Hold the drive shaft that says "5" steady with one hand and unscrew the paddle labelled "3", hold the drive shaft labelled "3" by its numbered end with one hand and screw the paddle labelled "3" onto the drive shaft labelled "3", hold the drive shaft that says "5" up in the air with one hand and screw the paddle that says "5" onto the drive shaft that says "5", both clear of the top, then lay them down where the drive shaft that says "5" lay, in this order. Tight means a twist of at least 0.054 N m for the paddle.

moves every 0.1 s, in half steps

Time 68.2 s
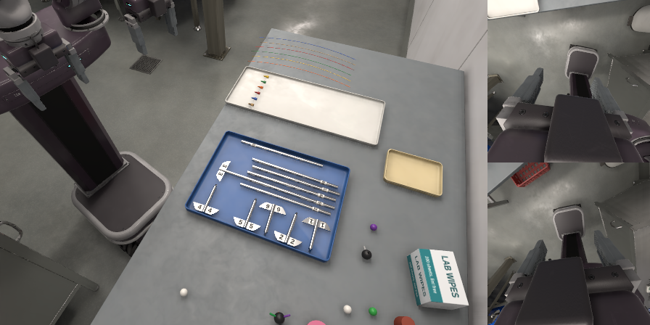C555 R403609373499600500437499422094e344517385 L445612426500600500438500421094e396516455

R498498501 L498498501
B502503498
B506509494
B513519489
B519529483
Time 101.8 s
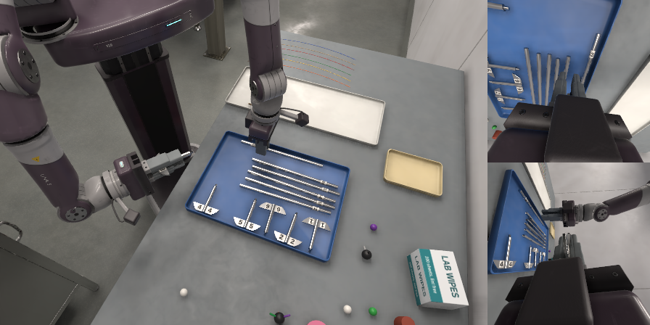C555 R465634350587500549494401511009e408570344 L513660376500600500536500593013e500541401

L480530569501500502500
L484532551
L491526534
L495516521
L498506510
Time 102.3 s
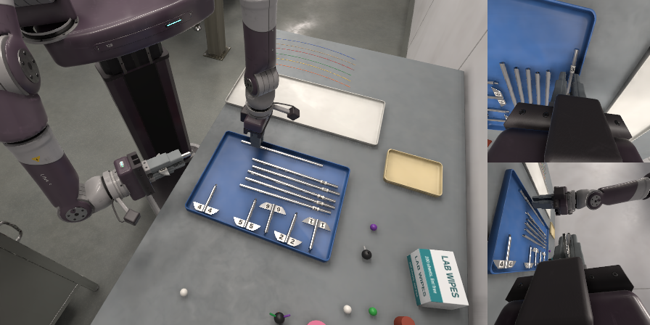C555 R465634350587500549494401511009e408570344 L511667386499600500536500593013e501544403

hold
hold
L498502501
L497506499
L497510499
L497512499
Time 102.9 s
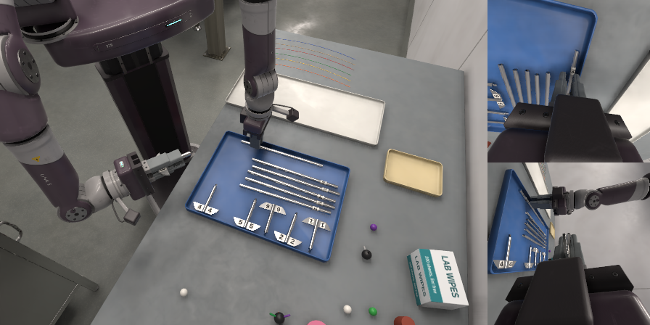C555 R465634350587500549494401511009e408570344 L510668385499600500536500593013e501545402

L498514501
L498512501
L499510503
hold
L501502502
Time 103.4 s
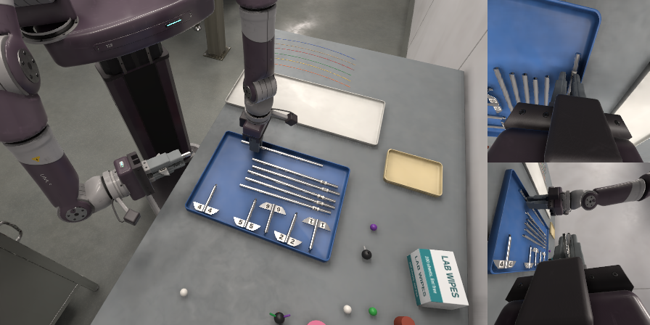C555 R465634350587500549494401511009e408570344 L510672385499600500536500593013e501548401

hold
hold
L499500498
L498500496
L496500493
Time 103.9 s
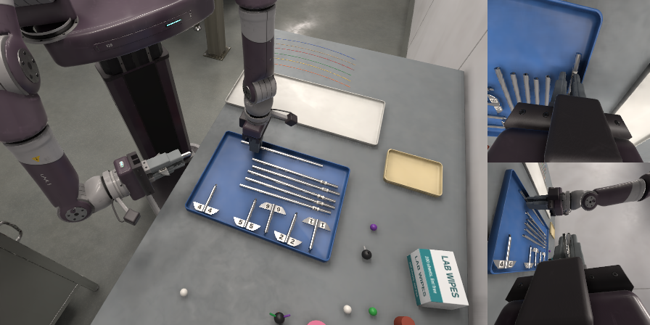C555 R465634350587500549494401511009e408570344 L510672385499600500536500593013e501548401

L495500491
L495500491
L495500491
L496500493
hold
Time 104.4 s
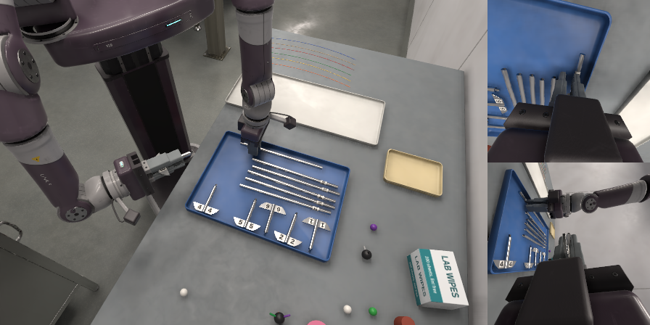C555 R465634350587500549494401511009e408570344 L509672382499600500536500593013e500549400

L498500501500500500500
hold
L499496503
L499490503
L503488505
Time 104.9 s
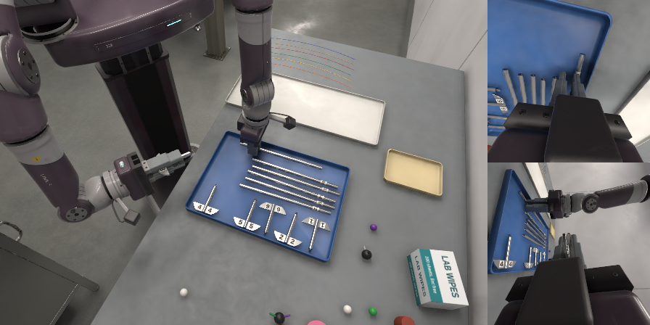C555 R465634350587500549494401511009e408570344 L509671382499600500536500593013e499548400

L504488512
L506492515499498498500
L507496517
L506500515
L503500510
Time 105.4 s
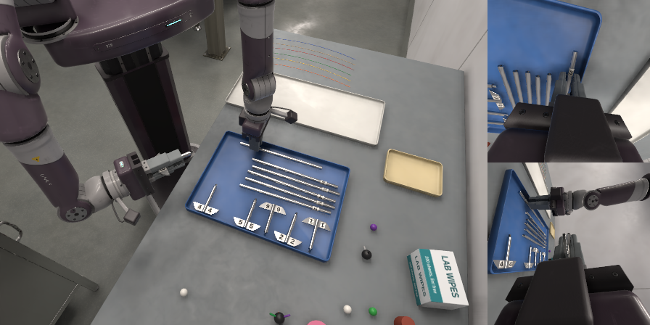C555 R465634350587500549494401511009e408570344 L510670385500600500536500593013e501546401

L501500506
hold
hold
hold
L501502502
L500504500
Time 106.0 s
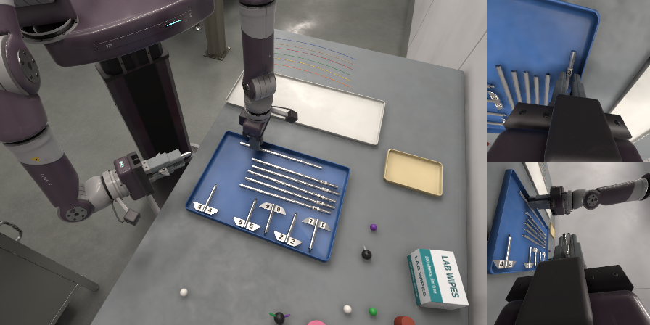C555 R465634350587500549494401511009e408570344 L510670385500600500536500593013e501546402

L498508501
L498514501500498500500
L499516503
L501514502
L499510503
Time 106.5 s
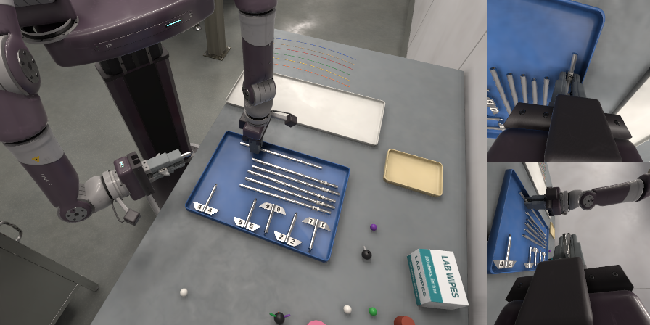C555 R465634350587500549494401511009e408570344 L510674385500600500535500594013e501550401

L499506503
hold
hold
hold
L499504503502500499487
